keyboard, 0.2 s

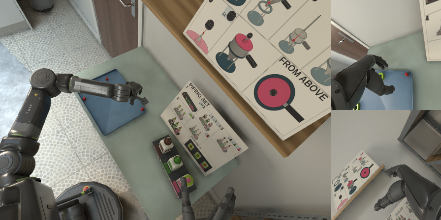R 170 514 44, 21 -11 97, 94 -26 -23, 96, tips 15 -12 123, 21 106 124, 4 106 125, -13 107 122, -28 104 102. L -41 926 520, 0 100 -1, -35 -1 -94, 62, tips 15 -8 124, 24 -85 126, 7 -85 126, -10 -40 66, -21 -39 60. Base. Camera 1067, 11 89 44, 99 -13 0

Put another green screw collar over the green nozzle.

L> a20 f10 w30 q8
